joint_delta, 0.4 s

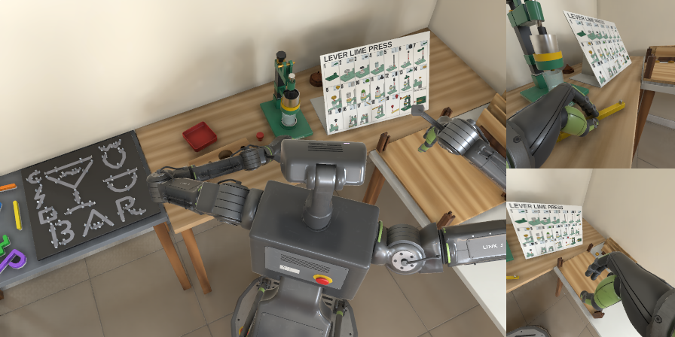R joints 148 67 -96 130 102 -95 87, 340 -231 361, 9 24 -97, 94 -34 1, 30, tips 15 24 124, 24 70 125, 7 69 125, -10 41 66, -22 39 60. L joints 22 59 -50 123 16 -29 82, 449 128 23, 23 -61 -76, -95 3 -31, 3, tips 14 -34 125, 22 -47 124, 6 -57 126, -10 -43 56, -22 -41 51. Torso joints 334. Base. Camera -470 -24 1309, 53 19 -83, 30 -95 -3

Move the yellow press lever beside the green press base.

R500500500500500500500499t500499500i500500500m500500500r500500500l500500500 L503532508521520502504539t501515500i501471501m500482499r500501504l500501504
